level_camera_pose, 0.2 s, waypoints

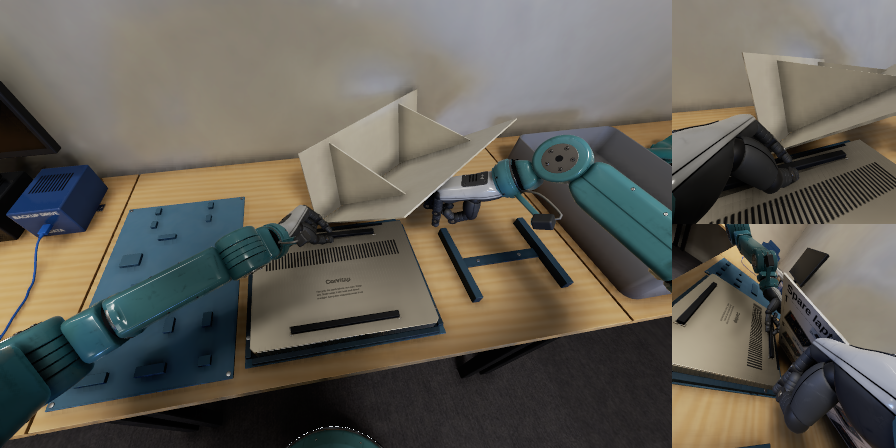R 208 432 362, -13 99 5, -93 -14 35, 0, tips 21 44 80, 17 48 124, 6 44 75. L -18 489 372, 68 72 14, 15 5 -99, 2, tips 15 -35 124, 16 -59 126, 7 -45 62. Base. Camera 529, 0 77 63, 100 0 0
R552608340487599505407486535000t500500500i500500500m500500500 L495622343568572514515505401002t500500500i500500500m500500500 B500500500

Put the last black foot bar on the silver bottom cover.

R552608340487599505408486536000t500501501 L496622343568572514515505401012t499509500i499492499m500501504
